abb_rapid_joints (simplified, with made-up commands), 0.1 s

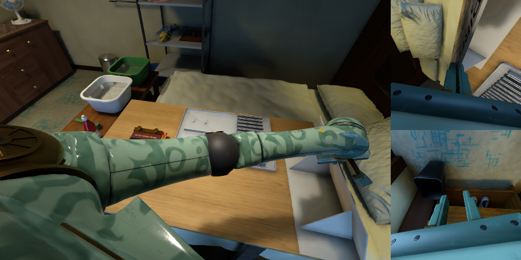R joints -22 23 -26 48 137 33 -72, 22 -443 596, 10 -41 -91, 79 59 -18, 30. L joints 60 -11 -54 49 44 -73 103, 622 -90 1033, 54 -25 -81, -39 78 -50, 3. Torso joints 463. Base. Head 39 46. Camera 93 51 1502, 54 44 -72, 63 -78 0
T_ROB_R: MoveAbsJ [-21.8,22.9,-26.1,47.5,136.8,33.0,-72.1], v10, fine, tool0;
T_ROB_R: g_MoveTo 29.8;
T_ROB_L: MoveAbsJ [59.7,-11.0,-53.8,49.4,43.9,-73.0,102.6], v10, fine, tool0;
T_ROB_L: g_MoveTo 2.6;
Set_torso [463.4];
Set_base [0.0,0.0,0.0];
Set_head [39.0,45.9];

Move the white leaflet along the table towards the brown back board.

T_ROB_R: MoveAbsJ [-21.8,22.9,-26.1,47.5,136.9,33.0,-72.2], v10, fine, tool0;
T_ROB_L: MoveAbsJ [60.0,-11.5,-53.5,48.4,44.2,-73.1,102.6], v40, fine, tool0;
T_ROB_L: g_MoveTo 0.0;
Set_head [38.9,46.0];
